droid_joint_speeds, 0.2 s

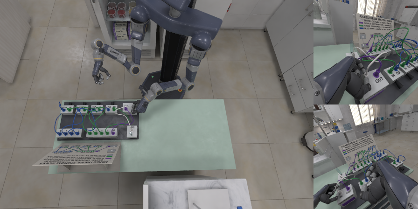R joints -8 45 49 110 23 -115 10, 505 -233 1001, 20 74 -65, 96 -26 0, 14, tips 17 27 106, 17 67 108, 7 44 75, -10 40 66, -21 39 59. L joints 11 20 -44 99 2 -57 72, 541 -33 843, 25 -67 -70, -94 -33 -2, 3, tips 18 -34 106, 19 -58 108, 7 -45 63, -10 -43 56, -22 -42 51. Torso joints 510. Base. Camera 831 268 1963, -33 -13 -93, -46 89 4

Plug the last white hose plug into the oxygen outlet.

[-0.01, 0.00, 0.00, 0.01, 0.00, -0.01, 0.01, 0.86, 0.000, 0.000, 0.000, 0.000, 0.000, 0.000, 0.000, 0.000, 0.000, 0.000, 0.000, 0.000, 0.000, 0.000, 0.000, -0.04, 0.05, -0.01, -0.01, -0.06, -0.11, 0.01, 1.00, 0.000, 0.005, 0.005, -0.002, -0.005, 0.002, 0.000, 0.000, 0.000, 0.000, 0.000, 0.000, 0.000, 0.000, 0.000, 0.000, 0.000, 0.000, 0.00]
